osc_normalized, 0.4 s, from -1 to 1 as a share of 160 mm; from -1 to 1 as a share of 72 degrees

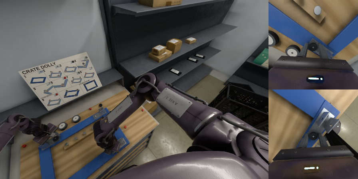R 320 52 60, 0 0 -100, -57 -82 0, 37. L 516 412 60, 0 0 -100, -75 66 0, 37. Base. Camera 132 -24 792, 63 -23 -74, -34 -94 0

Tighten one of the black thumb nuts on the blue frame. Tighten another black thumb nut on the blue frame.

[0.000, 0.000, 0.000, 0.000, 0.000, 0.000, 1.00, 0.002, 0.001, -0.001, 0.000, 0.000, 0.000, 1.00, 0.000, 0.000, 0.000]
